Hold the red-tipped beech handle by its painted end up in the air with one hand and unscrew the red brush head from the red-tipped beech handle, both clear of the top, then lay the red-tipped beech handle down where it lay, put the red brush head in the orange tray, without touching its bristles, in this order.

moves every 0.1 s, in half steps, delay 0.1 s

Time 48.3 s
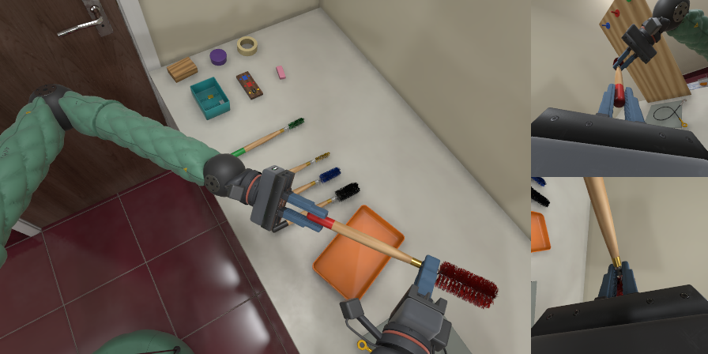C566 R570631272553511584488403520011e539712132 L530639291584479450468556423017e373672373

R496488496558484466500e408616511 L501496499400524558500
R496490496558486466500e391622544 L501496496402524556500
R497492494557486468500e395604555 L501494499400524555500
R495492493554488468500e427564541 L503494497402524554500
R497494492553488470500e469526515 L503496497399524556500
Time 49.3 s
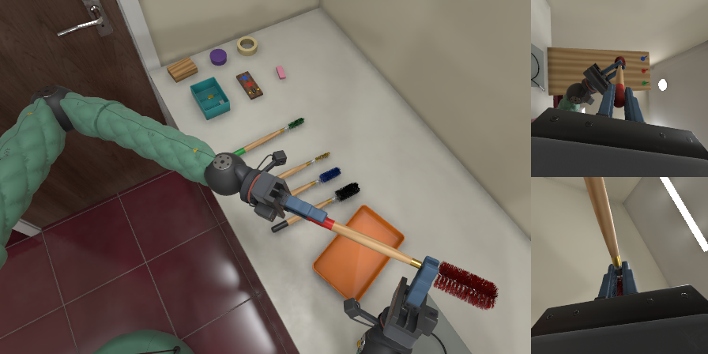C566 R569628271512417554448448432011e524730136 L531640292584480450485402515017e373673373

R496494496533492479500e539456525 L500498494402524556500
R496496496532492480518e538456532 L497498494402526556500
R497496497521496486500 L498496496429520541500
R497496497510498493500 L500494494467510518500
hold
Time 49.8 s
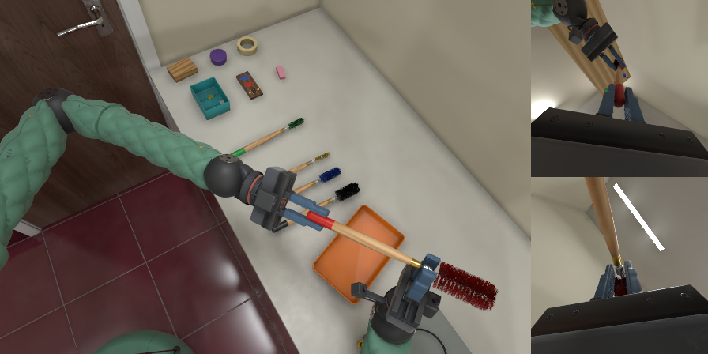C566 R568628270495405531446476419029e531722141 L531640292584479450533447578017e373674372

R500496497
R500498500492502506500 L497496497526494483500
R499498501479506514500 L499496499566484460500
R496500502471508517500 L499496499593478444500
R497498500468508517500 L500494497598476441500
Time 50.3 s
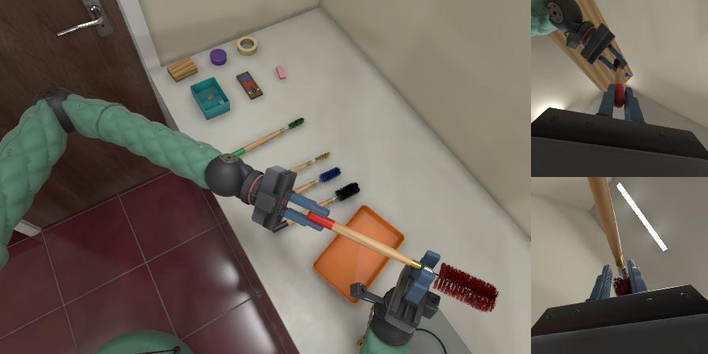C566 R568628271502409540446465423029e529724136 L531640292584479450515420558017e373674372

R500500500464508521500 L500494497598474441500
R501500501463510523500 L499494499598474441500
R500500503461510524500 L497494497595476444500
R497500503461508524500 L497494497588480448500
R499502501459510524500e406574593 L498494496587480447500
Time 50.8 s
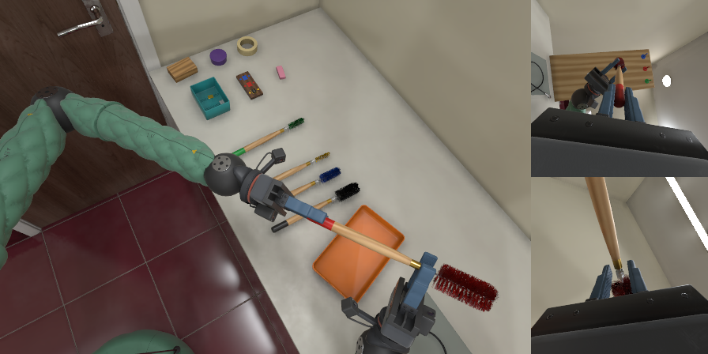C566 R568628272523430568451432446029e515738139 L531640292584480450461413469017e373673373

R501502499457510523500 L498494496584480447500
R504504498454512526500 L498496496586478448500
R504504498452512529500e470502592 L498496493588478448500
R501504499449514532500e517474562 L498494493593478444500
R503504497448514533500 L498496493594476442500
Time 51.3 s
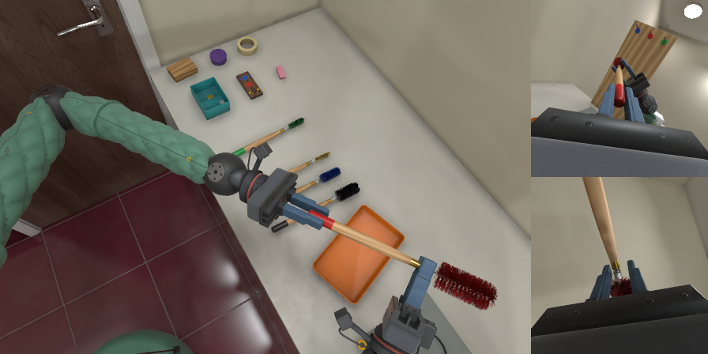C566 R569630273543472586468407485029e504743162 L531639291584480450447491415017e373673373

R504506496445514533500 L498498493595476444500
R501504496445514533500e572424542 L498496493597476442500
R497504494447514530500 L500496492597476442500
R496504496452512529500e585408514 L500496492593478444500
R498502493456510527500e597398486 L498494487588480448500e512528492
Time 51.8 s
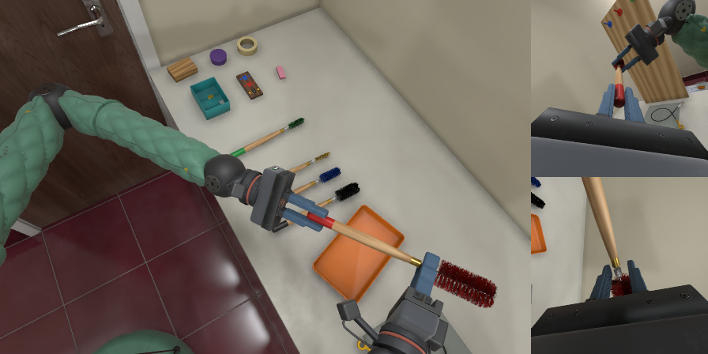C566 R569632273554528579498406535029e524723170 L530640291584479450488582444017e373673373

R501502493464508521500e584406477 L499498486575482454500e510508498
R500498492472506515500e561424481 L498492485561486464500e512524492
R500500494478504512500e546436485 L498498485551486468500
R498498496481504512500e539440487 L498494490550486470500e508502500
R498498496478504515500e545430487 L500498492561484464500e507470510
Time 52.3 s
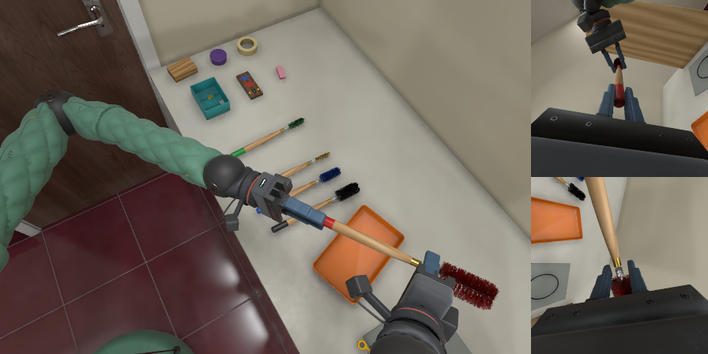C566 R570633271552555565514420558029e539705165 L530640291584479450524597500017e373679371

R500498492471506517500e553408481 L498496496581480450500
R500500492468508520500e550402487 L500500497595476444500
R500498492468508520500e539410496 L500498497597476442500
R500498494478504515500e523438502 L500498497571482459500
R498496496490502507500 L498496496532492480500
